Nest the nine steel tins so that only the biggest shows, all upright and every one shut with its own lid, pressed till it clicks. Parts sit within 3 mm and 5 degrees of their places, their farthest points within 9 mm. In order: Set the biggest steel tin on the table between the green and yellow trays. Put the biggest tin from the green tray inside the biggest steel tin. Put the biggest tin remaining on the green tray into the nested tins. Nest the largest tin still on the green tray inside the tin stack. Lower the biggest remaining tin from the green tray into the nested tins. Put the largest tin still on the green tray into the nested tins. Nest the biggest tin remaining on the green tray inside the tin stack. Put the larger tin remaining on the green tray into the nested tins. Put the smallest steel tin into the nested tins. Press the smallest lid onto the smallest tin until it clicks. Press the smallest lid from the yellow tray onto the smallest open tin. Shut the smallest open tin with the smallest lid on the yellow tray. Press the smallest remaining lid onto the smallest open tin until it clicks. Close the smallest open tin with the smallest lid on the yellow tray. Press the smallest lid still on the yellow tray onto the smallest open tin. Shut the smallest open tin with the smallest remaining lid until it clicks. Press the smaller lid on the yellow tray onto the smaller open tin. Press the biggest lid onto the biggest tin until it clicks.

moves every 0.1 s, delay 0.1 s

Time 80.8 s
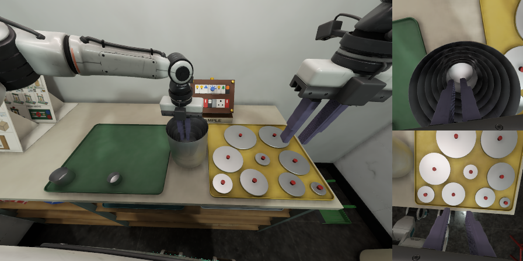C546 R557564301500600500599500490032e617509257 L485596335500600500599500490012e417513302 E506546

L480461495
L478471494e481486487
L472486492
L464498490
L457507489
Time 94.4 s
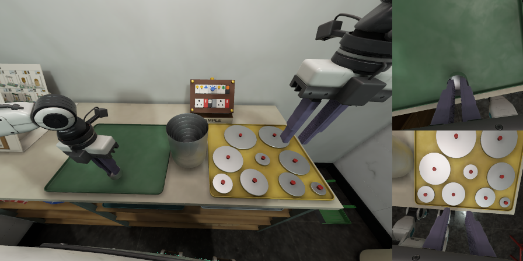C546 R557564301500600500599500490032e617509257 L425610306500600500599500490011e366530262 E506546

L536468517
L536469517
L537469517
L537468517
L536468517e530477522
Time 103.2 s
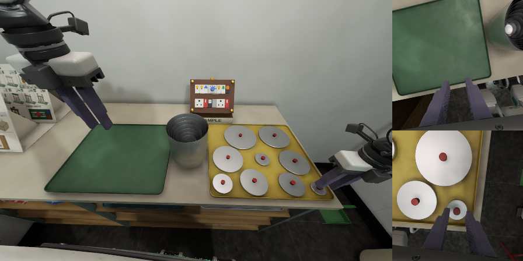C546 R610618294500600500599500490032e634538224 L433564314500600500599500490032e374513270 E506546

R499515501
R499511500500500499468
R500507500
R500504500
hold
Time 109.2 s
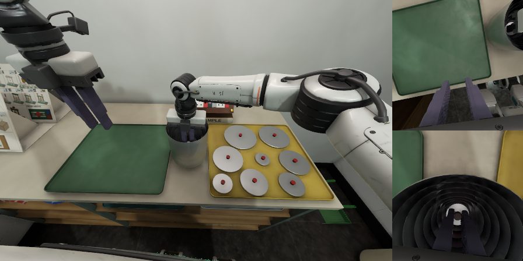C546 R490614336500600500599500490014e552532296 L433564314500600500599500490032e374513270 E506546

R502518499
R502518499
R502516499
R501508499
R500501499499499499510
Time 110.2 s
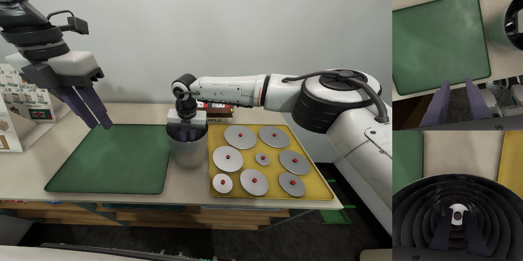C546 R490614335500600500600500491022e552532296 L433564314500600500599500490032e374513270 E506546

hold
hold
R500501501500500500478
R500502501
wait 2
R501500500
R501497500
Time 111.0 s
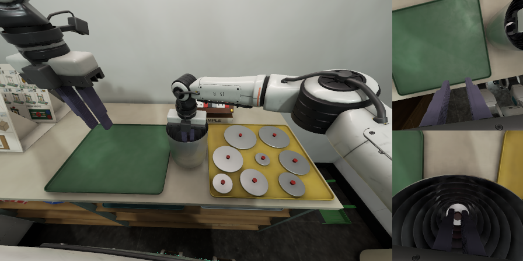C546 R490614336500600500600500491014e552532296 L433564314500600500599500490032e374513270 E506546

hold
hold
hold
R498500500
R497500499
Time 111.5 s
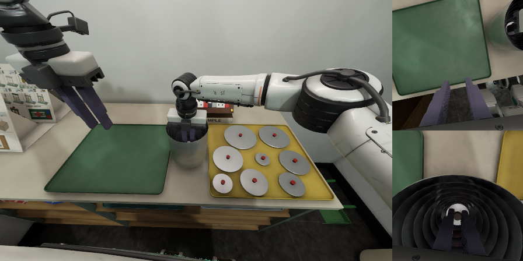C546 R490613336500600500600500490014e552532296 L433564314500600500599500490032e374513270 E506546

R498502499
R500503500500500500510
R501502500500500500508
hold
hold
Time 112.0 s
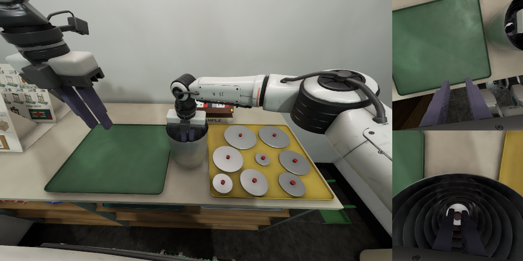C546 R489614335500600500600500491014e552532296 L433564314500600500599500490032e374513270 E506546

hold
hold
hold
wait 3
R500491500
R500479500
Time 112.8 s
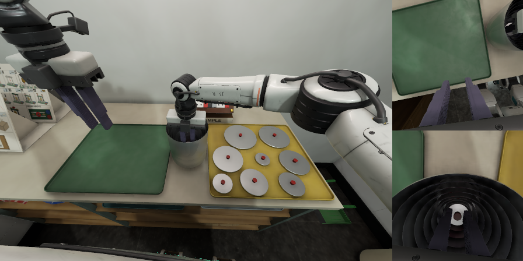C546 R489614335500600500600500491022e552532296 L433564314500600500599500490032e374513270 E506546

R503466500
R507457499
R513453498e514472495
R519454497e518472494
R523459497
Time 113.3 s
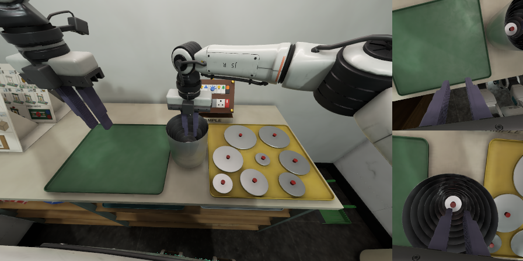C546 R495590335500600501600500491022e558519294 L433564314500600500599500490032e374513270 E506546

R525466497499501500510
R531479496
R538492495500500499500
R544504495
R547513495
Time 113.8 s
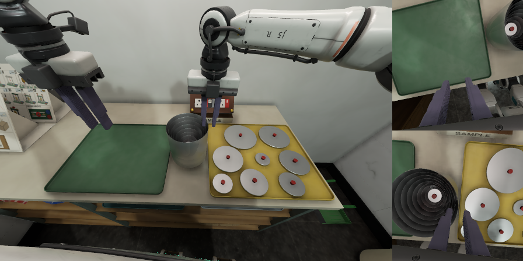C546 R514581332500600501599500490032e576514290 L433564314500600500599500490032e374513270 E506546

R546521495
R544527494e537510488
R543529495e535511486
R543528495e533512485
R543529495
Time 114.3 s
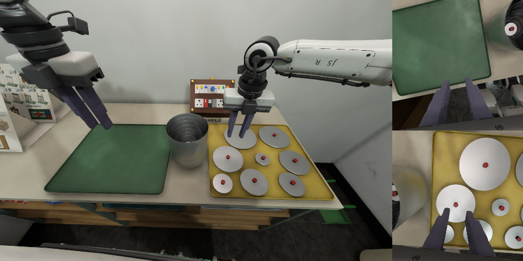C546 R536593330500600501599500490032e593518284 L433564314500600500599500490032e374513270 E506546

R543529495
R543529494
R542529495
R540529495
R536527496
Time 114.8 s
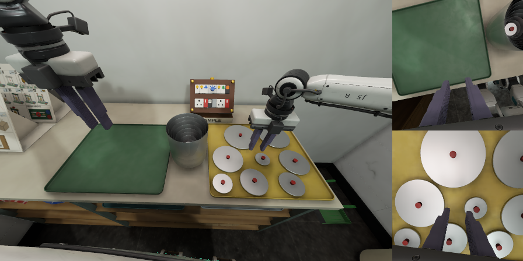C546 R562611326500600500599500490032e612528272 L433564314500600500599500490032e374513270 E506546

R526523497
R515518498
R506510500
hold
hold
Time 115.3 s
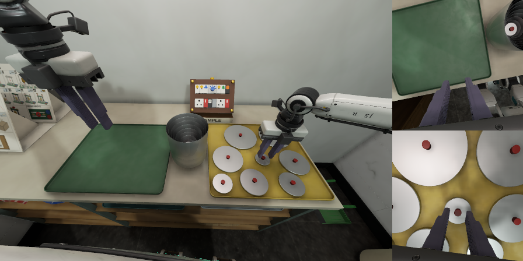C546 R569619325500600500599500490032e615532269 L433564314500600500599500490032e374513270 E506546

hold
R500506499
R501512499e499500501
R501513500e498501502
R500509501500500500468
R500506500
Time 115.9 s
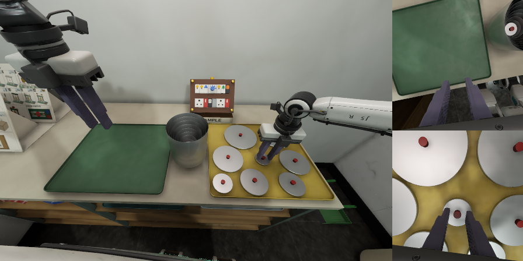C546 R570622325500600500600500490032e615532269 L433563314500600500599500490032e374513270 E506546

R500503500
R500502500
hold
hold
hold
hold
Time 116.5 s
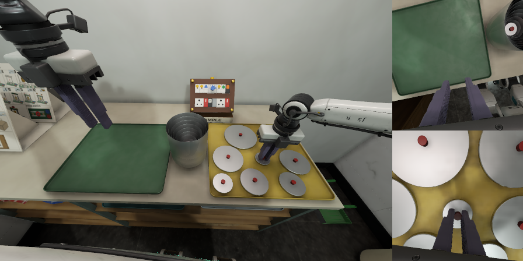C546 R569623325500600500600500490014e614533270 L433563314500600500599500490032e375513270 E506546

R501492500
R500481500
R495468501
R489461501
R477463502
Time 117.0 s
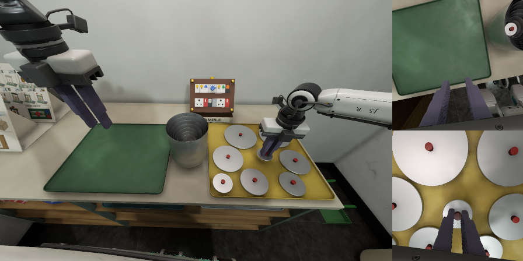C546 R567611326500600501599500490014e614528269 L433563314500600500599500490032e374513270 E506546

R466468504
R459471505
R456472505e473482520
R455472506
R455472506
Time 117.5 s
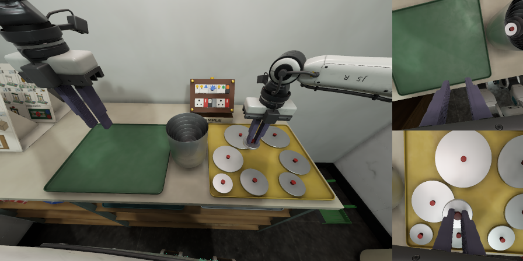C546 R548597328501600500599499490014e605522277 L433563314500600500599500490032e374513270 E506546

R455473506
R455472506
R454473506
R453476505
R451483506
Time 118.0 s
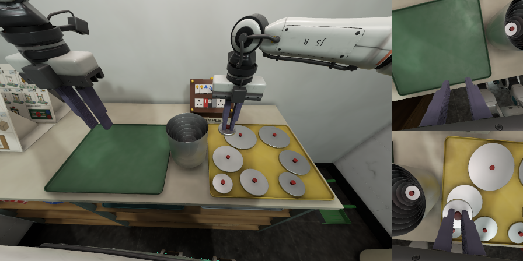C546 R520580331501600500599499490014e581513288 L433564314500600500599500490032e374513270 E506546

R451491506e455494510
R455500506e459499507
R461508505e465505506
R469523504e472513506
R475535504e478518506
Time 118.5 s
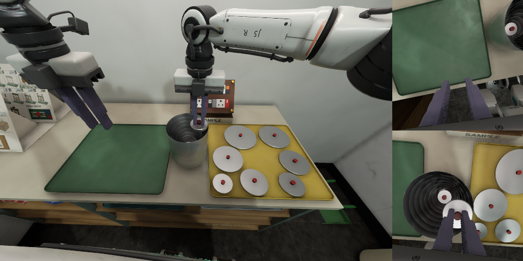C546 R497583334501600500599499490014e559515293 L433564314500600500599500490032e374513270 E506546

R480543503
R484543502
R490535501
R495524501
R498512500
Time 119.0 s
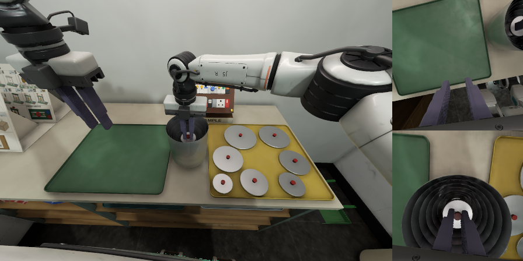C546 R490602335500600500599500490014e552525295 L433564314500600500599500490032e374513270 E506546

R500503500
hold
hold
R500504500
R501509500
R501511500
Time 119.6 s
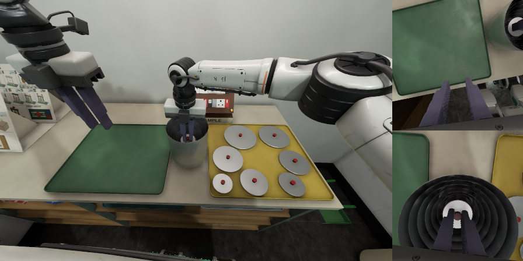C546 R489604335500600500599500490014e552527295 L433564314500600500599500490032e374513270 E506546

R500511500
R500510500
R500508500
hold
R500501500
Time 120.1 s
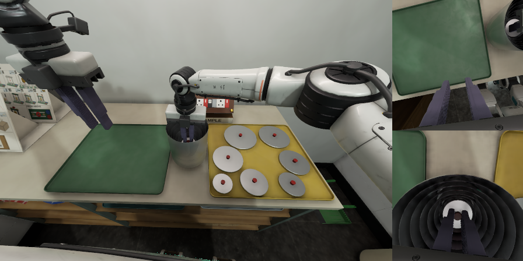C546 R490610335500600500599500490014e552530295 L433564314500600500599500490032e374513270 E506546

hold
hold
R501505500
R501511500
R502514500
R502518500
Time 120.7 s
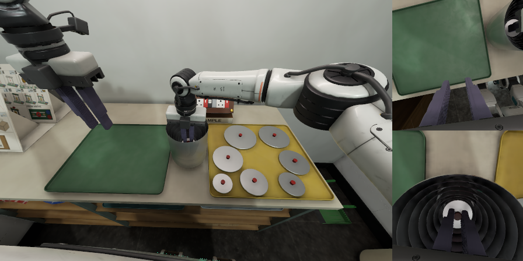C546 R489611336500600500599500490014e552530296 L433564314500600501599500490032e374513270 E506546

R502518500
R502516500
R501508500
R500501500499500500510
R500499499499500500508
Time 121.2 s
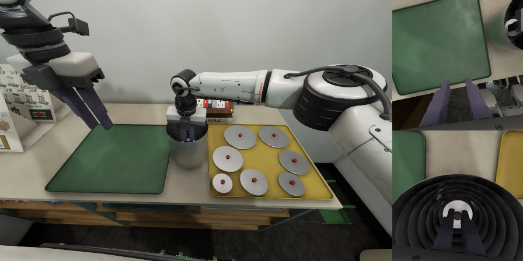C546 R489611336500600500599500490014e552530296 L433564314500600500599500490032e374513270 E506546

hold
hold
hold
hold
hold
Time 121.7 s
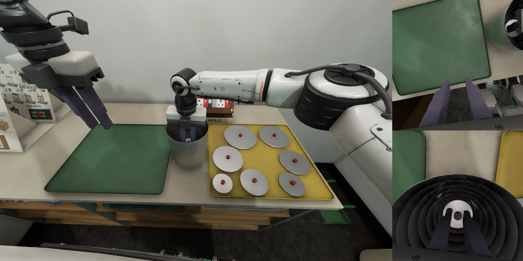C546 R490610335500600500599500490022e552530295 L433564314500600500599500490032e374513270 E506546

hold
R501491500
R502479499
R505466495
R508457490
R512453487e517470494
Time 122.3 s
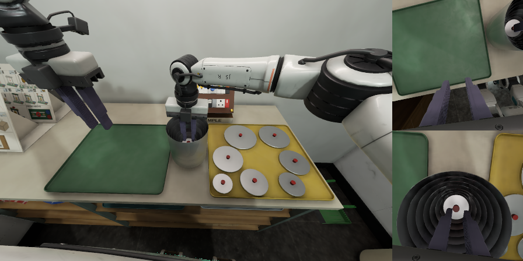C546 R492597333500600500600500490022e556522294 L433564314500600500599500490032e374513270 E506546

R514454485500500500510e519470492
R516463483
R518474480
R523487474
R528498470
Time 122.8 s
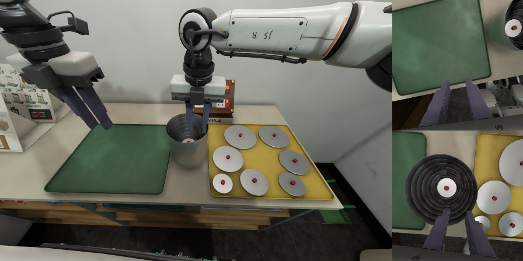C546 R500579324499600501599501490032e566512291 L433564314500600500599500490032e374513270 E506546

R527511472
R523523476
R520535478
R518542480e519515498
R518546480e517516498
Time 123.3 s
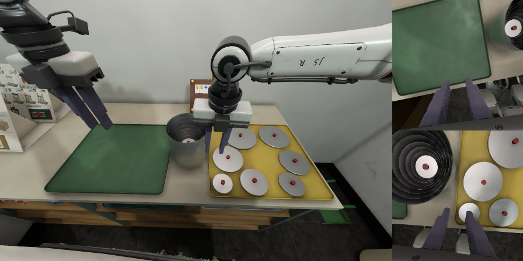C546 R514593309500600501600500490032e585515287 L433564314500600500599500490032e374513270 E506546

R518545480e516517498
R517544482
R515541484
R510533489
R505522494
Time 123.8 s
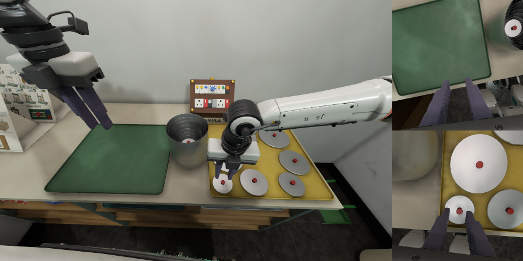C546 R522616300500600500599500490032e592525286 L433564314500600500599500490032e374513270 E506546

R502511497
hold
hold
hold
R500506501
R500512502
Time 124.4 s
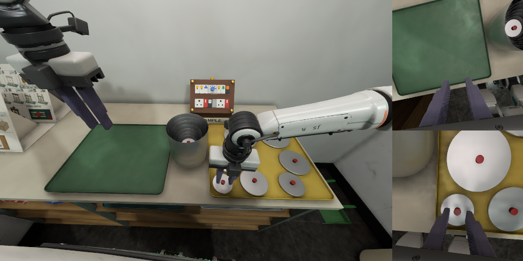C546 R523619299500600500599500490032e593527286 L433564314500600500599500490032e374513270 E506546

R500513501
R500510500500500500468
R500506500
R500503500
R500502500
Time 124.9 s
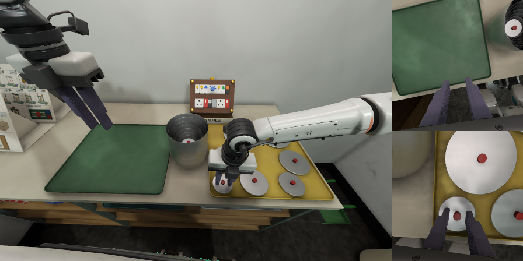C546 R523624299500600500600500490032e592530287 L433564314500600500599500490032e374513270 E506546

hold
hold
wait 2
R500493500
R499483500
R497469503e499480497
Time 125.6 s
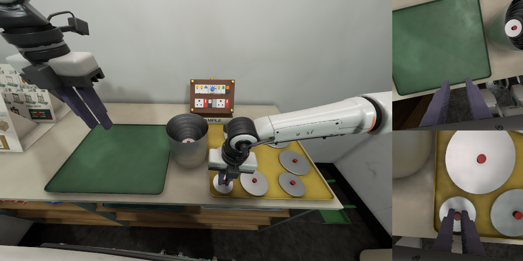C546 R523622299500600500599500490014e592529287 L433564314500600500599500490032e374513270 E506546

R495459506
R491455510
R488455513
R486455515
R485456516
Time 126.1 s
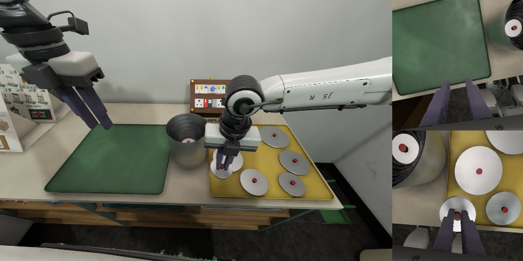C546 R518599304500600500599500490014e590518285 L433564314500600500599500490032e374513270 E506546

R484457517
R484459517e481482501
R483468518e478485502
R481478521
R475488528
